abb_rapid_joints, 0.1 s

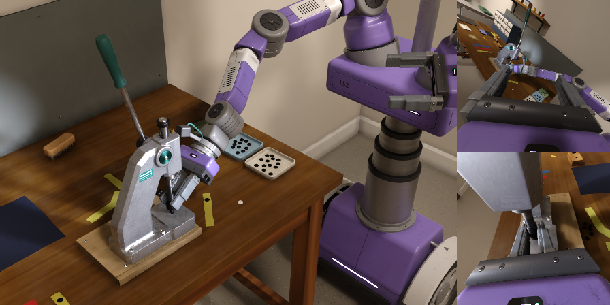R joints 17 87 45 49 44 -22 71, 799 -101 84, 86 12 -50, 14 -99 0, 20. L joints 22 14 -10 122 84 71 56, 462 199 361, 61 -79 -7, -72 -58 37, 94. Torso joints 198. Camera 1369 690 887, -56 -60 -57, -72 69 -2
T_ROB_R: MoveAbsJ [17.1,87.1,45.2,49.0,43.6,-21.5,71.2], vmax, fine, tool0;
T_ROB_R: g_MoveTo 20.1;
T_ROB_L: MoveAbsJ [21.6,13.7,-9.7,122.1,83.7,71.5,56.1], vmax, fine, tool0;
T_ROB_L: g_MoveTo 94.0;
Set_torso [197.9];

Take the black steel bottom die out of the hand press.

T_ROB_R: MoveAbsJ [17.5,87.0,45.5,49.8,42.7,-21.9,71.8], vmax, fine, tool0;
T_ROB_R: g_MoveTo 0.1;
